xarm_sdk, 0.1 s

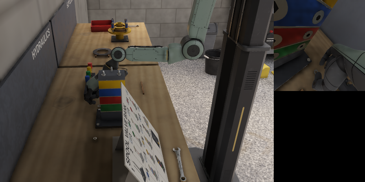R 568 16 22, 0 0 -100, 94 35 -1, 14, tips 22 33 129, 23 80 131, 8 52 89, -13 48 79. Base. Camera 475 1136 733, -7 -86 -50, -100 8 1
arm.set_servo_cartesian([568.4, 15.9, 21.7, -179.7, 0.1, 110.5])
arm.set_gripper_position(106)
arm.move_thumb(22.2, 32.6, 128.7)
arm.move_index(23.1, 80.1, 130.6)
arm.move_middle(8.2, 52.1, 89.2)
arm.move_ring(-13.5, 48.5, 79.2)
base.move(0.0, 0.0, 0.0)

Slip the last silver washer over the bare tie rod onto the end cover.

arm.set_servo_cartesian([568.6, 16.0, 5.6, -180.2, 0.0, 110.4])
arm.move_thumb(22.2, 32.7, 128.6)
arm.move_index(23.1, 80.2, 130.6)
arm.move_middle(8.3, 52.5, 88.6)
arm.move_ring(-13.5, 48.5, 79.3)
base.move(-0.1, 0.0, 0.0)
